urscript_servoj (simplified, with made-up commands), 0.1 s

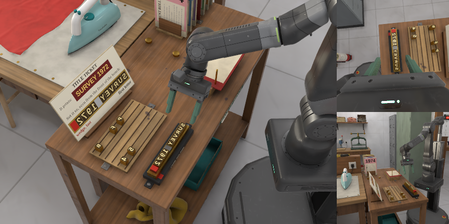R joints 4 15 94 31 60 104, 489 13 159, 26 43 -87, 86 -51 0, 70. Torso joints 361. Base. Camera 533 725 1124, -1 -60 -80, -100 2 -1
servoj([0.0709, 0.2623, 1.6419, 0.5392, 1.0490, 1.8101])
rq_move(93)
set_torso([0.361])
set_base([0.000, 0.000, 0.0000])

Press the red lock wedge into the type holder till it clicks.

halt
